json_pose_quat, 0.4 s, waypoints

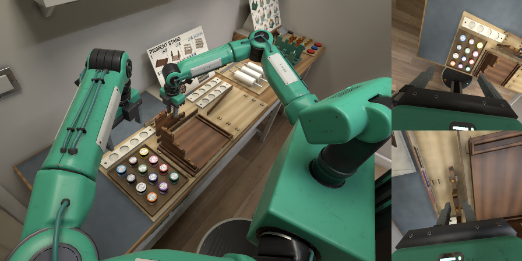R 633 -247 95, 0 -1 -100, -98 19 0, 30. L 562 111 342, 0 0 -100, 0 -100 0, 110. Camera 217 407 832, 27 -62 -74, -87 -48 8
{"right": {"position": [0.633, -0.247, 0.095], "rotation": [0.002, 0.635, -0.772, 0.002], "gripper": 0.030}, "left": {"position": [0.562, 0.111, 0.342], "rotation": [0.001, -1.000, -0.001, 0.001], "gripper": 0.110}}

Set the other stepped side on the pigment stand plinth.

{"right": {"position": [0.633, -0.246, 0.076], "rotation": [-0.002, 0.639, -0.769, 0.001]}, "left": {"position": [0.561, 0.112, 0.341]}}
